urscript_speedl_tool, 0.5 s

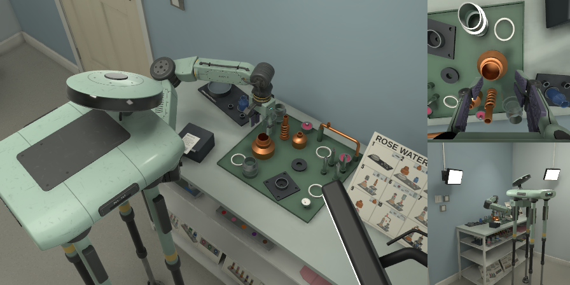R 93 1309 1239, 0 100 1, -67 -1 74, 62. Base. Camera 1442, -5 75 66, 100 7 0

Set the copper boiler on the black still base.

speedl(in_tool([0.016, -0.032, 0.000, 0.00, 0.00, 0.00]), a=5)
rq_move(123)
set_base([0.000, 0.000, 0.000])
